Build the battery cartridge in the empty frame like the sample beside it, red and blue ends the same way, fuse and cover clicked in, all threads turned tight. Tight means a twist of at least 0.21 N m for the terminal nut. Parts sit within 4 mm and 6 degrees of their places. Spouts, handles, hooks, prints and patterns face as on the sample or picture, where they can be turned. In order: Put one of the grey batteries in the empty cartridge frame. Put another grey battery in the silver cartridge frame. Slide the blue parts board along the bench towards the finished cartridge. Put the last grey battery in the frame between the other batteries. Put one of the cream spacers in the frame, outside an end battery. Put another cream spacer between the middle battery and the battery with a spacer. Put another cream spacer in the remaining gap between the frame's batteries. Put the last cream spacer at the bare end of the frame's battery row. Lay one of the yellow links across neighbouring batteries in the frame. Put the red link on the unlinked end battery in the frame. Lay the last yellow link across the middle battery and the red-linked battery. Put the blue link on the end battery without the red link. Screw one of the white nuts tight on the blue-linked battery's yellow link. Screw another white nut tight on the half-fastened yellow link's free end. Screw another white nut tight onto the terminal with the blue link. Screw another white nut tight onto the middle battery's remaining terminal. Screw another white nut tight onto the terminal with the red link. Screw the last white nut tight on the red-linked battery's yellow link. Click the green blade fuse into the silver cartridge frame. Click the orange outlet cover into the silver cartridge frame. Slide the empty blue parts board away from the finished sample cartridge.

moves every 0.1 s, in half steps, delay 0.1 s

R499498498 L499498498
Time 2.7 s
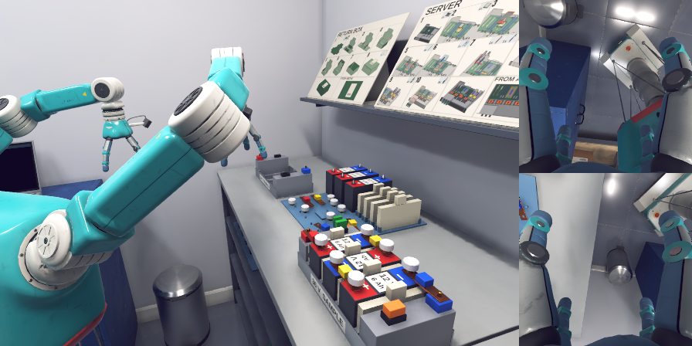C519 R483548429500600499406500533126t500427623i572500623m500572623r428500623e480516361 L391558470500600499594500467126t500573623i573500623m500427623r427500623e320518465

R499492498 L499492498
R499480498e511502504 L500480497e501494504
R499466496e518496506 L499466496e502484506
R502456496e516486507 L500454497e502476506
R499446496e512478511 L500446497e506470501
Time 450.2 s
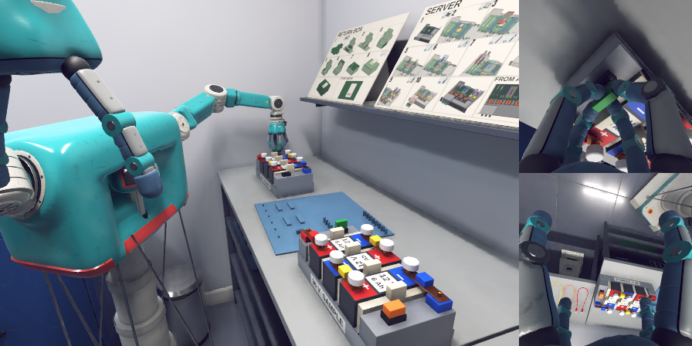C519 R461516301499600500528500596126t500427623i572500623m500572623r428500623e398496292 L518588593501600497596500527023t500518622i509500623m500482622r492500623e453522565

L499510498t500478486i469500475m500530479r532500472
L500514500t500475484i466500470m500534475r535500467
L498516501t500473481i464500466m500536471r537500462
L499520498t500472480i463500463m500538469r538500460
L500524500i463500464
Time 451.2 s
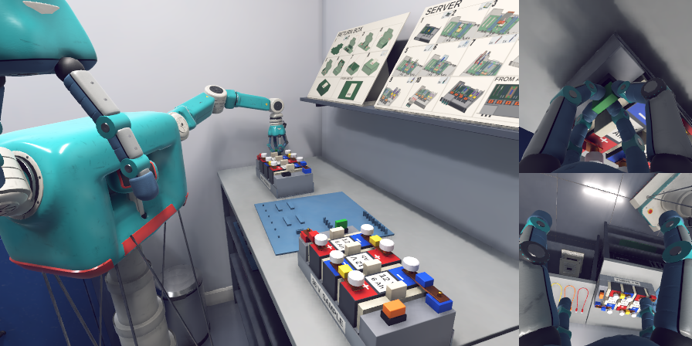C519 R461516301499600500528500596126t500427623i572500623m500572623r428500623e398496292 L518590593502600498596499527022t500517621i509500622m500482621r493500622e453523565

L500540500
L498540501
L498544501
hold
hold
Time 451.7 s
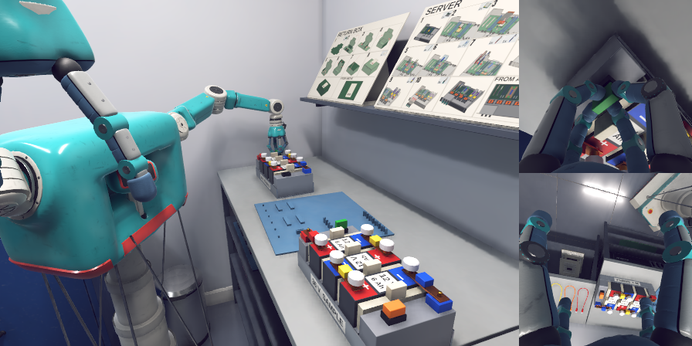C519 R460517300499600501528500596126t500427623i572500623m500572623r428500623e398496292 L518591593503600498596498527022t500517621i509500621m500482621r493500622e453524565

L498534501
L498524501
L498514501
L498504501
L498494501
L498488501
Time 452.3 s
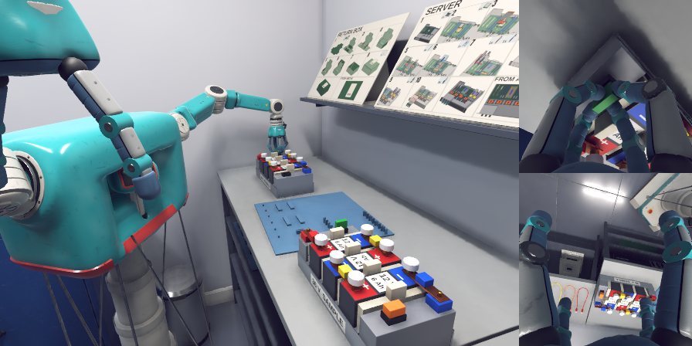C519 R461516301499600500528500596126t500427623i572500623m500572623r428500623e398496292 L518591593501600497596499527022t500518621i509500622m500482621r493500622e453524565

L498486501t500474483i465500467m500535473r536500464
Lt500474482i464500465m500536471r537500463
Lt500473481i463500463m500538469r538500460
hold
L497496500
hold
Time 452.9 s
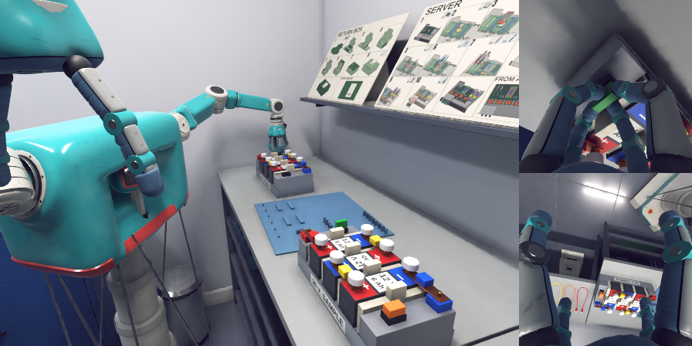C519 R461516302499600500528500596126t500427623i572500623m500572623r428500623e398496292 L518591593501600497596500527022t500518621i509500622m500482621r493500622e453523565

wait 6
Lt500474482i464500465m500536471r537500463
L498494501t500486493i479500486m500520489r522500485
L498488501t500501500i499500500m500501500r501500500
L498486501t500502500i501500500m500499500r499500500
L500488500500500500500t500502500i502500500m500498500r498500500
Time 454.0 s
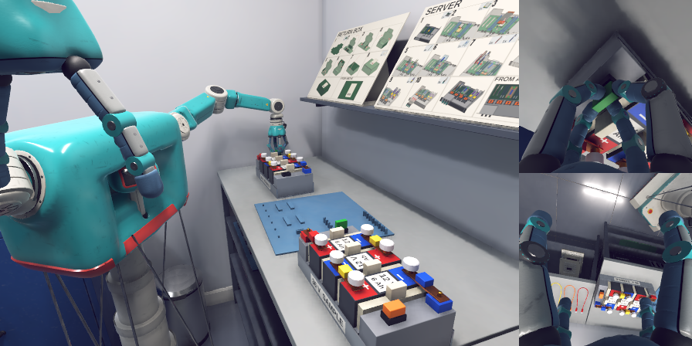C519 R461516302499600500528500596126t500427623i572500623m500572623r428500623e398496292 L518590593501600497596500527024t500519622i510500623m500481622r492500623e453523565

Lt500503500i503500499m500497500r497500499
L499498498t500507501i512500500m500494500r489500499
Li514500500m500493500r485500499
Lt500503501i511500501m500496501r487500500
Lt500499500m500500501
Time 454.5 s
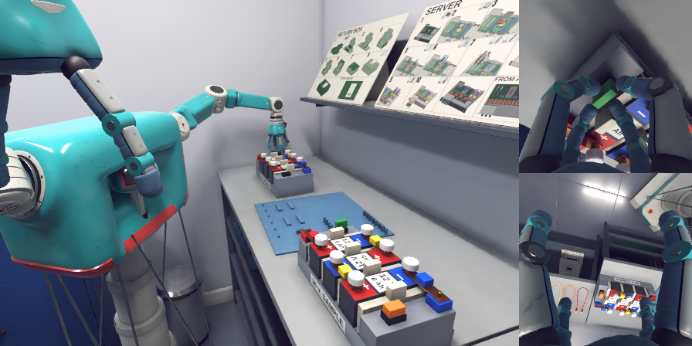C519 R461516302499600500528500596126t500427623i572500623m500572623r428500623e398496292 L518589593501600497596500527037t500526623i519500623m500475622r483500623e453523565

hold
Lt500499500
hold
L499488498
L499474498
L501462479
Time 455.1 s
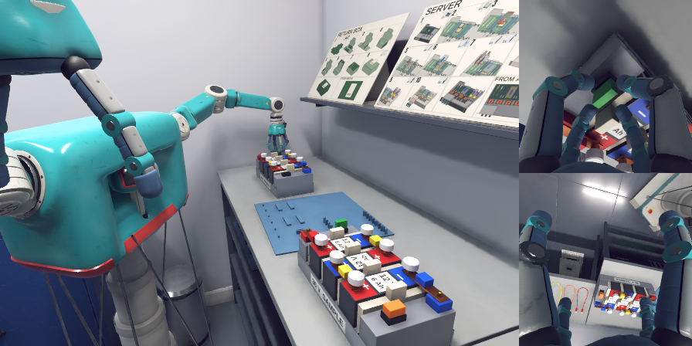C519 R461516301499600500528500596126t500427623i572500623m500572623r428500623e398496292 L518589593500600497596500527036t500525623i525500623m500475623r475500623e453523565

L504460448
L506468418500502500500
L506478402
L507488394500502500500
L508494393
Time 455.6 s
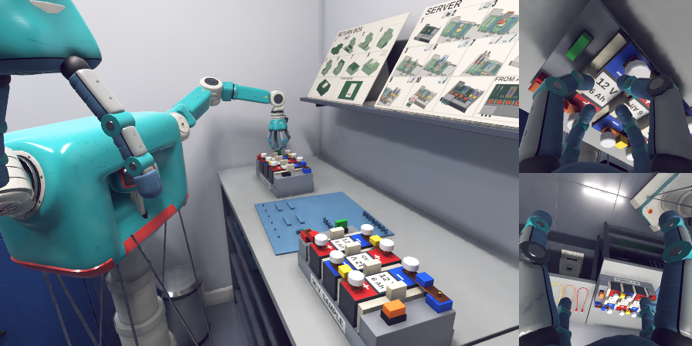C519 R461516301499600500528500596126t500427623i572500623m500572623r428500623e398496292 L519581578500600497597500526036t500525623i525500623m500475623r475500623e449514564

L508496393
L505496393500502500500
L505496393
L505498393
L508502393500502500500
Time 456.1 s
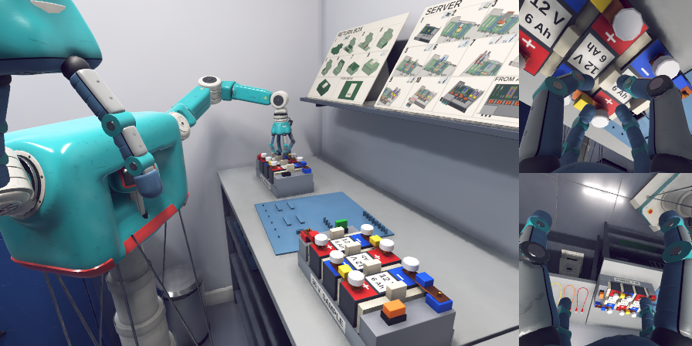C519 R461516301499600500528500596126t500427623i572500623m500572623r428500623e398496292 L520580549500600498597500525036t500525623i525500623m500475623r475500623e450514564

L508508393
L507514394
L505518395
L505522395500502500500
L507524394
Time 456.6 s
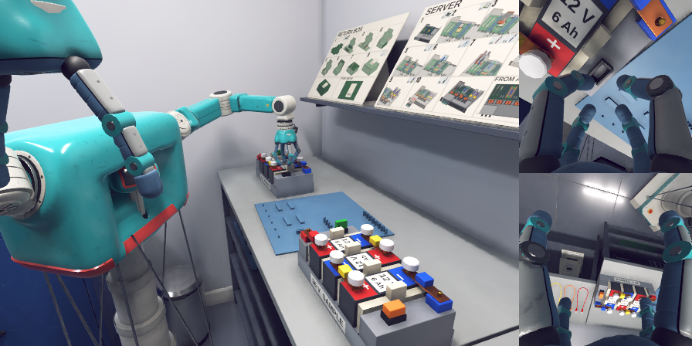C519 R461516301499600500528500596126t500427623i572500623m500572623r428500623e398496292 L522583520500600499597500524036t500525623i525500623m500475623r475500623e462529562

L507522394
L505522395500502500500
L505522395
L505522395
L505522395500502500500
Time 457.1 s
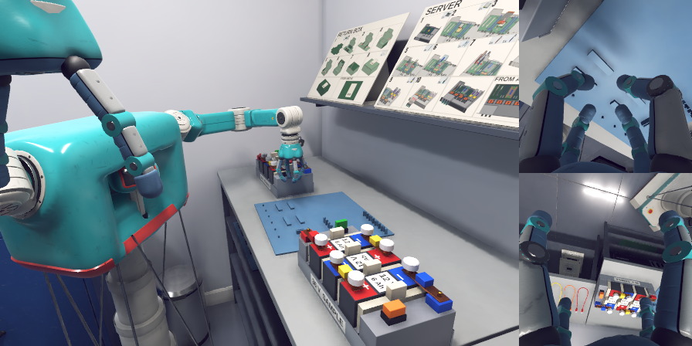C519 R461516301499600500528500596126t500427623i572500623m500572623r428500623e398496292 L523590492500600499598500522036t500525623i525500623m500475623r475500623e480545550

L505522395
L505522395
L505520395500502500500
L503520397
L505522395
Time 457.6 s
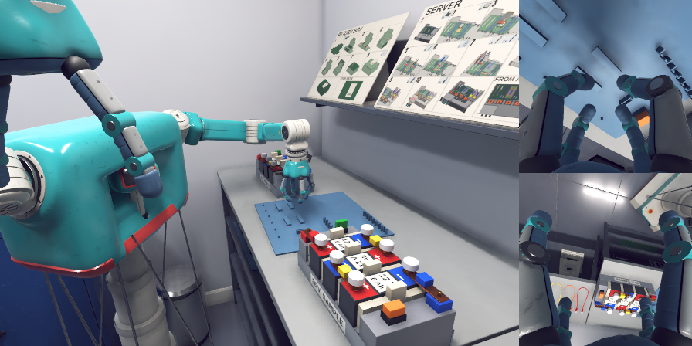C519 R461516301499600500528500596126t500427623i572500623m500572623r428500623e398496292 L525597464500600500598501520036t500525623i525500623m500475623r475500623e494554528

L503522399502502499500
L503520405
L502518426
L502520452
L501514476
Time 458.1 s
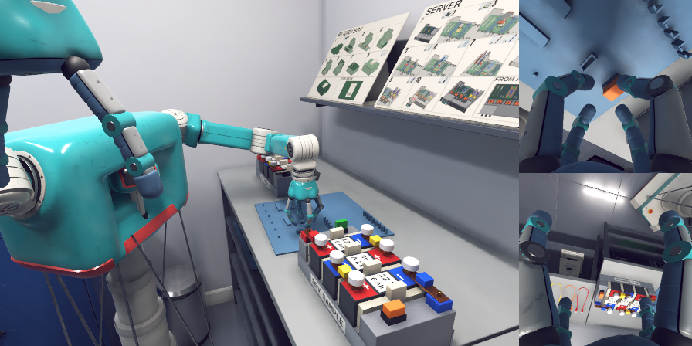C519 R461516301499600500528500596126t500427623i572500623m500572623r428500623e398496292 L526603439500600501598500519036t500525623i525500623m500475623r475500623e501559505

L499506493
hold
hold
L498498501
L498508501
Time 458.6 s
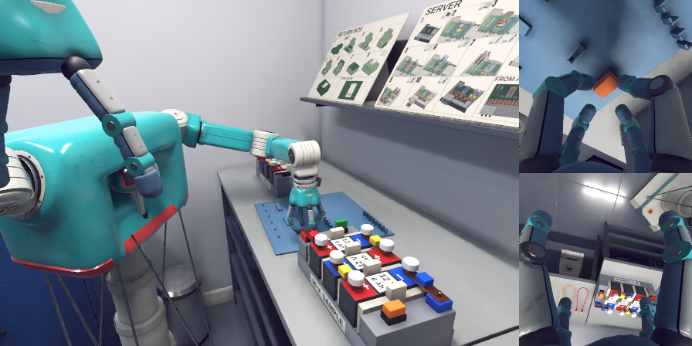C519 R461516301499600500528500596126t500427623i572500623m500572623r428500623e398496292 L526606436500600500598500519036t500525623i525500623m500475623r475500623e501560502

L500520500500502500500
L500526500
L498524501
hold
L498502501
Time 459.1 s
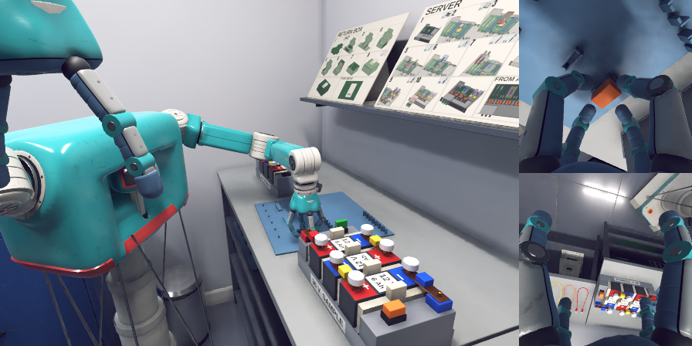C519 R461516301499600500528500596126t500427623i572500623m500572623r428500623e398496292 L526611436500600500598500519036t500525623i525500623m500475623r475500623e500562502

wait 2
Lt500495500i495500500m500505500r505500500
hold
Li495500500m500505500
Lt500495500i494500500m500506500r505500500
Lt500500501i495500500m500501500r505500500
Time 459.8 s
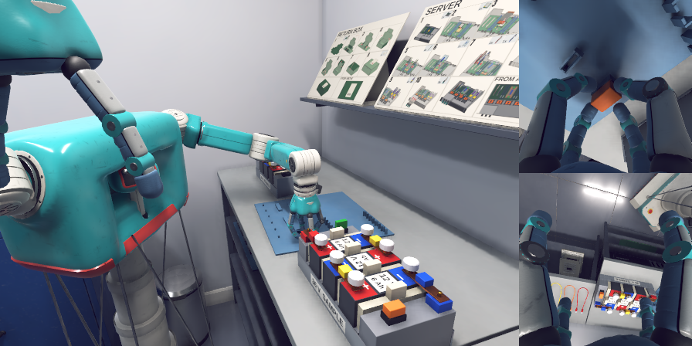C519 R461516301499600500528500596126t500427623i572500623m500572623r428500623e398496292 L526611436500600500598500519029t500521623i521500623m500479624r479500623e500562502

Lt500501500i494500500r505500500
Li494500500r505500500
Lt500500499i494500500r505500500
Li494500499r505500500
Lt500493497i491500495m500510496r508500496
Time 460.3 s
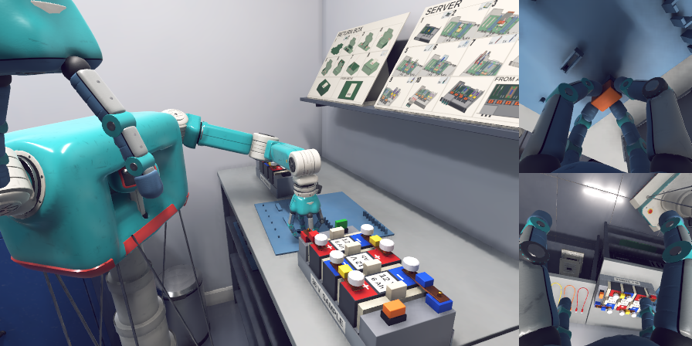C519 R461516301499600500528500596126t500427623i572500623m500572623r428500623e398496292 L526611436500600500598500519029t500522623i514500624m500479624r484500624e500562503

Lt500481490i475500482m500527484r525500483
Lt500472482i463500466m500539470r537500467
L498490501t500470479i461500462m500541465r539500463
L497474505i462500463m500540467
L497462525t500471480r538500465
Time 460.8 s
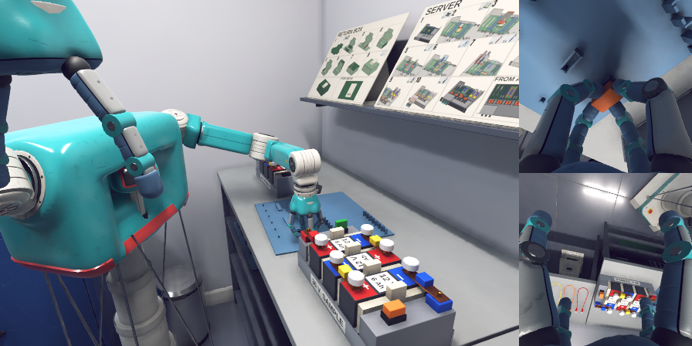C519 R461516301499600500528500596126t500427623i572500623m500572623r428500623e398496292 L526611436500600500598500519023t500519622i511500622m500482622r487500622e500562503

L495460553499498498500
L493464580
L492468597498498501500
L491472603500498503500
L492474604501496502500
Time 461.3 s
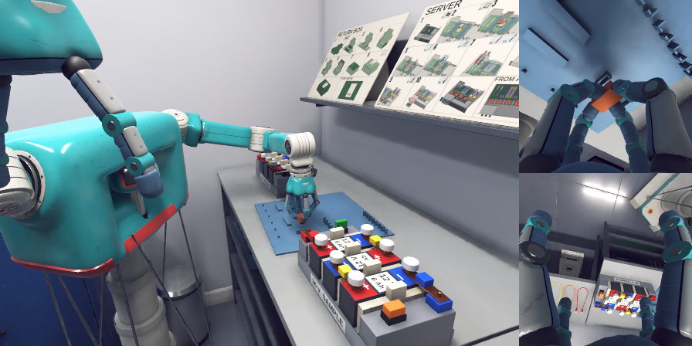C519 R461516301499600500528500596126t500427623i572500623m500572623r428500623e398496292 L525602451500600499598500520023t500518622i511500622m500482622r487500622e498558518

L492472604
L491472606500498500500
L491472606500498500500
L491472606500496500500
L491472603
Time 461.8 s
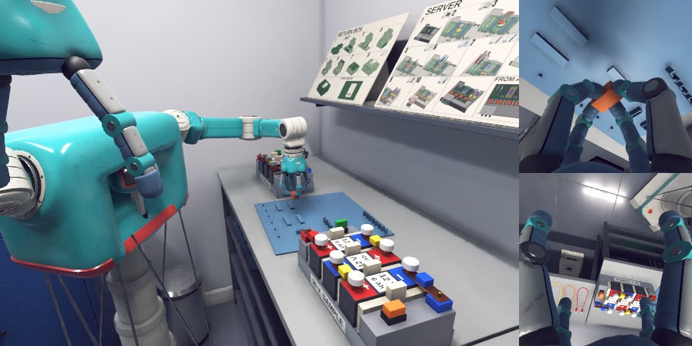C519 R461516301499600500528500596126t500427623i572500623m500572623r428500623e398496292 L523595479500600500597500522023t500518622i511500622m500482622r487500622e487550541

L491470603500498500500
L492470604
L491472606501496502500
L491476603
L492482597500498500500
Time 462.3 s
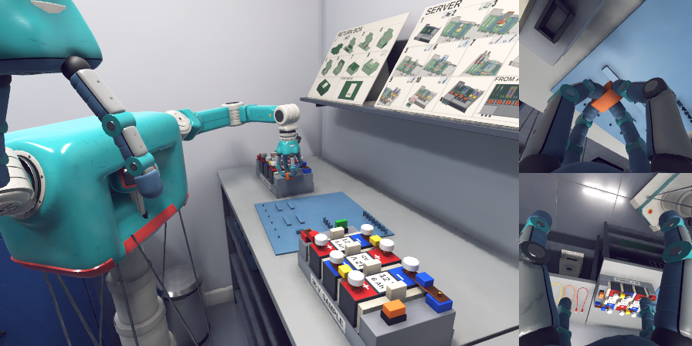C519 R461516301499600500528500596126t500427623i572500623m500572623r428500623e398496292 L522588507500600500597500525023t500518622i511500622m500482622r487500622e470537558

L492494579500498500500
L495506553
L497510528
L499506511
hold
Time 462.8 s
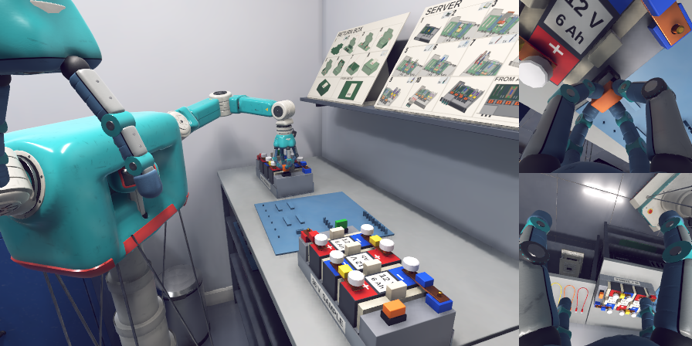C519 R461516301499600500528500596126t500427623i572500623m500572623r428500623e398496292 L520588525499600500596501526023t500518622i511500622m500482622r487500622e460528563

hold
hold
L500498500499498498500
L500500500
L498504501
L498508501
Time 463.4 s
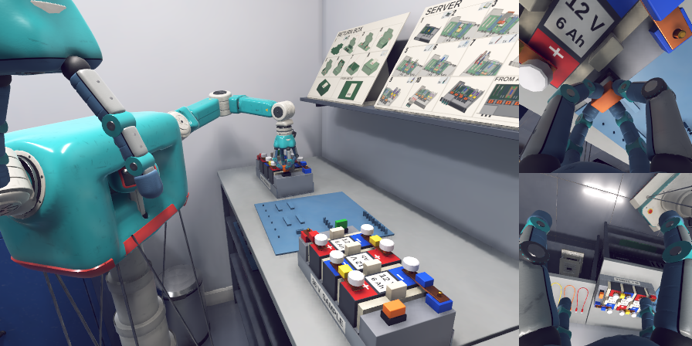C519 R461516301499600500528500596126t500427623i572500623m500572623r428500623e398496292 L521588525500600499596500527023t500518622i511500622m500482622r487500622e459528563

L500508500i462500464m500540466
L499508498
L497508500
L498508501
L500508500
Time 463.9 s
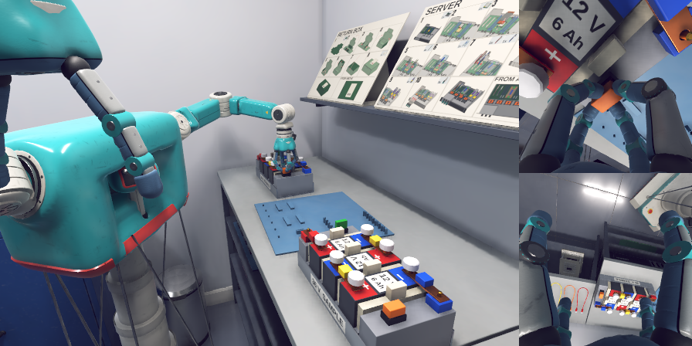C519 R461516301499600500528500596126t500427623i572500623m500572623r428500623e398496292 L520591525500600499596500527023t500519622i511500622m500482622r487500622e459529563

L500510500
L500516500
L500520500
L498524501
L497526500
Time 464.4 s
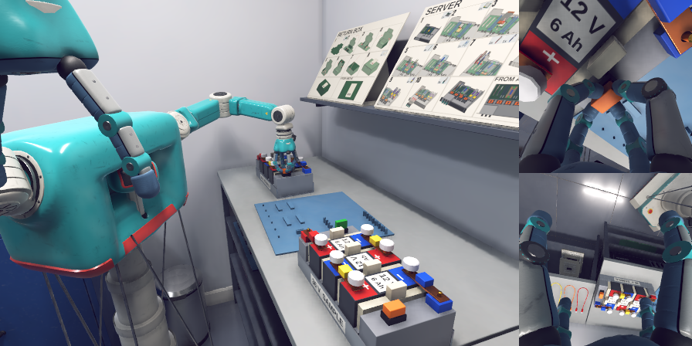C519 R461516301499600500528500596126t500427623i572500623m500572623r428500623e398496292 L521592525501600499596499527023t500518622i511500622m500482622r487500622e460529563

L499530498
L499534498
L497540500
L497544500
L504502502500500500500
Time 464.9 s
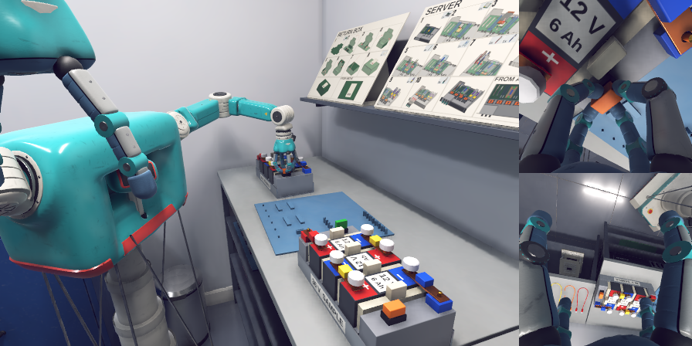C519 R460516301499600500528500596126t500427623i572500623m500572623r428500623e398496292 L521592525502600500596498527023t500518621i511500622m500482621r487500621e460529564

Lm500539468
hold
L504504502
hold
hold
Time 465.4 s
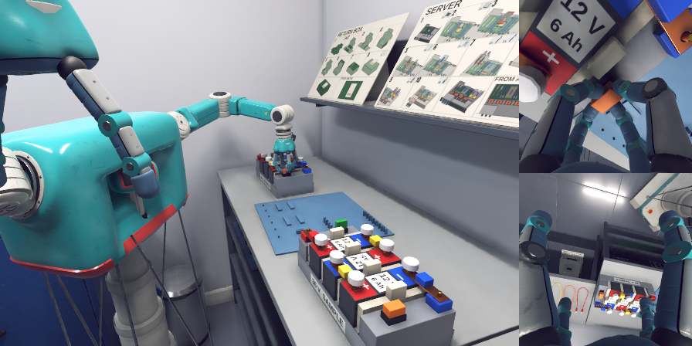C519 R461516301499600500528500596126t500427623i572500623m500572623r428500623e398496292 L521592525502600500596498527023t500518622i511500622m500482622r487500622e459529564

L504498502
L504492502500500500500
hold
hold
hold
L500498500500500500500
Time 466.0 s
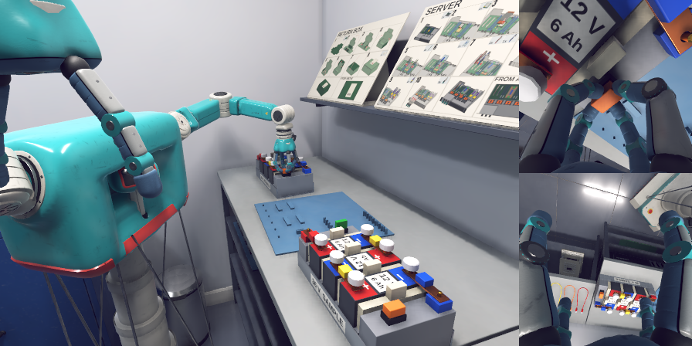C519 R461516301499600500528500596126t500427623i572500623m500572623r428500623e398496292 L521592525501600500596499527023t500518622i511500622m500482622r487500622e459529564

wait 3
L500496500t500481490i473500481m500527483r526500482
L503494500t500497499i495500498m500506498r505500498
L504492502500500497500t500501500i501500500m500499500r499500500
Lt500502500i502500500m500498500r498500500
Lt500503499i503500499m500498499r497500499
Lt500505500i506500499m500497499r494500499
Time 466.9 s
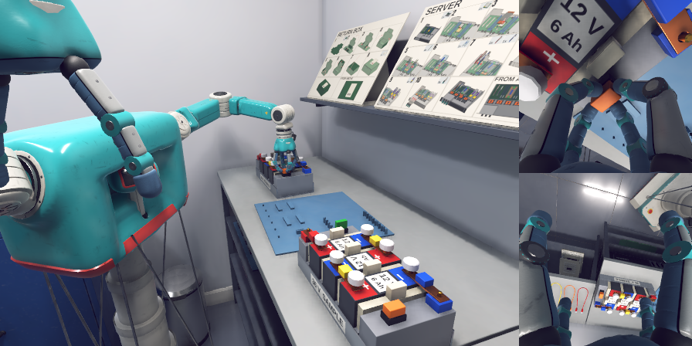C519 R461516301499600500528500596126t500427623i572500623m500572623r428500623e398496292 L521591525502600500596499527028t500520622i514500623m500479623r484500623e459529564

Li512500499m500497499r491500500
Lt500502501i510500501m500497500
Lr495500501
Lt500500501m500500501
L499492498
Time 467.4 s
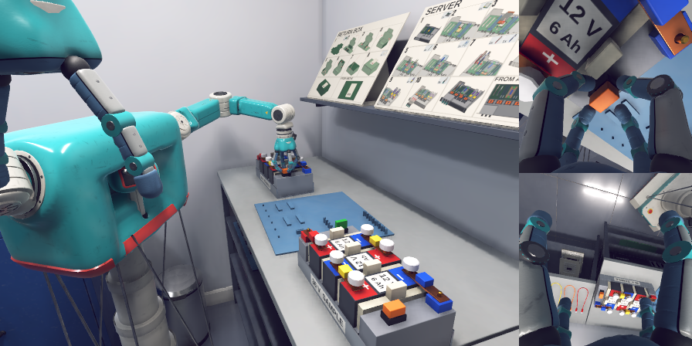C519 R461516301499600500528500596126t500427623i572500623m500572623r428500623e398496292 L521591526502600500596498527037t500525622i524500623m500474623r476500623e459528564

L499478496
L501470486500506500500
L504472463500516500500
L505486437501528502500
L507504417501536502500
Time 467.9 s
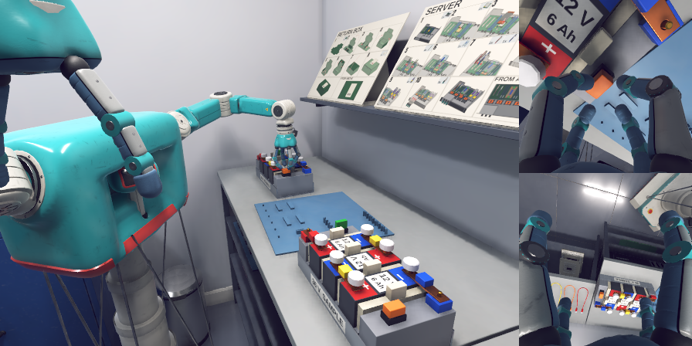C519 R461516301499600500528500596126t500427623i572500623m500572623r428500623e398496292 L522586522502600500598498522036t500525623i525500623m500475623r475500623e461529563

L509522407500540500500
L509536407500542500500
L509544407500542500500
L508548406501540502500
L508546406501540502500
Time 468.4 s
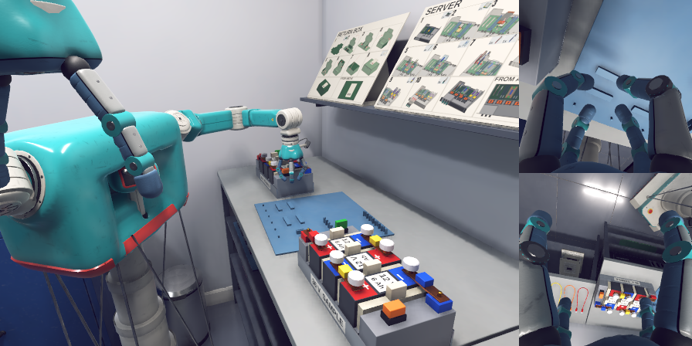C519 R461516301499600500528500596126t500427623i572500623m500572623r428500623e398496292 L524593498501600500599499486036t500525623i525500623m500475623r475500623e477544553

L508544408500540500500
L506540412500540500500
L506534422500534500500
L505530437498528501500
L503528459498518501500
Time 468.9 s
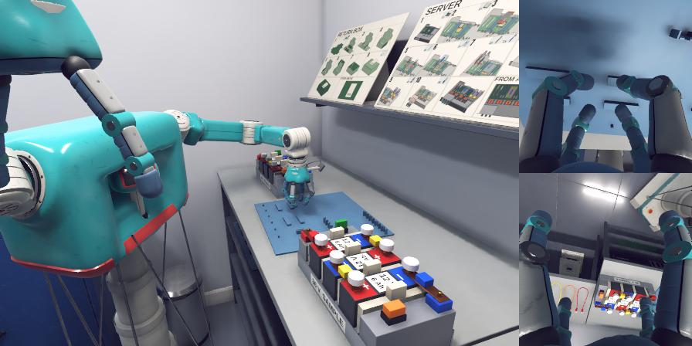C519 R461516301499600500528500596126t500427623i572500623m500572623r428500623e398496292 L526605475500600501588501452036t500525623i525500623m500475623r475500623e489556536

L501520479499510498500
L499508493
hold
hold
L498498501
